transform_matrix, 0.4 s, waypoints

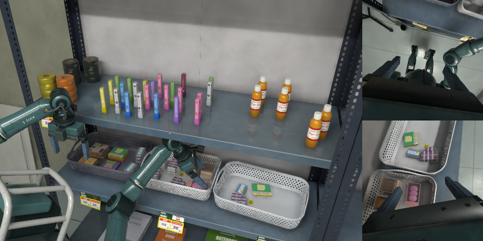R 594 -357 1077, 21 -55 -81, -94 -35 0, 110. L 352 56 1264, 0 0 -100, 0 -100 0, 110. Camera -437 -603 1965, 82 27 -51, 31 -95 0
right matrix: 0.279 -0.938 0.205 0.594 -0.763 -0.347 -0.546 -0.357 0.583 -0.004 -0.812 1.077; gripper: 0.110
left matrix: 1.000 0.000 0.001 0.352 0.000 -1.000 -0.002 0.056 0.001 0.002 -1.000 1.264; gripper: 0.110

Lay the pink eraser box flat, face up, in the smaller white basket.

right matrix: 0.184 -0.969 0.165 0.568 -0.727 -0.247 -0.641 -0.390 0.661 -0.002 -0.750 1.088
left matrix: 1.000 0.001 0.002 0.352 0.001 -1.000 -0.002 0.056 0.002 0.002 -1.000 1.264
